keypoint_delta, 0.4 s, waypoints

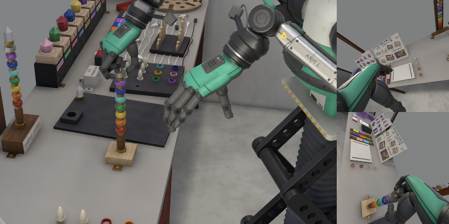R -98 690 1212, -1 100 0, -78 0 -63, 22, tips 17 21 107, 17 73 108, 6 43 73, -10 40 65, -21 39 59. L 79 575 868, 0 100 0, 97 0 23, 96, tips 15 12 123, 21 -106 124, 4 -106 125, -13 -107 122, -28 -104 102. Base. Camera 1751, 2 55 84, 100 -4 0

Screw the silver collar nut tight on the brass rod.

R498501500473500515526500484t500500500i500500500m500500501r500500501l501501501 L500501500500500499500500499 B500500500
